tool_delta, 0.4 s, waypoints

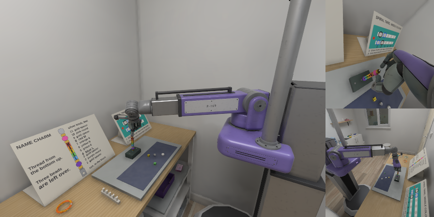R -184 434 851, 0 100 0, -13 0 99, 9, tips 18 27 104, 18 67 105, 7 36 87, -8 32 78, -18 32 70. Camera 1398, 0 30 95, 100 0 0

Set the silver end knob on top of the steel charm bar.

R493504495500500443498t500501500i500499500m500500499r500500499l501500500
